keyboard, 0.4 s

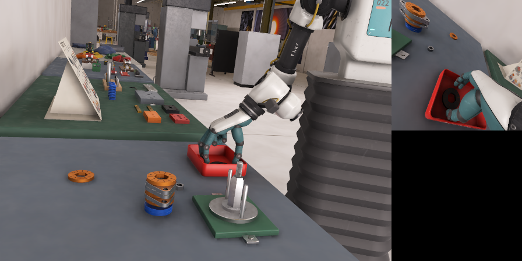R 100 304 917, -1 100 1, -100 0 -7, 60, tips 15 9 125, 24 84 126, 6 84 125, -10 43 56, -22 42 51. Base. Camera 333, 3 25 97, 99 -11 0

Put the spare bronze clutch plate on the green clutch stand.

> r28 w1 x2 thumb 0 1 0 middle 0 -1 0 ring 0 -1 5 little 0 -4 6
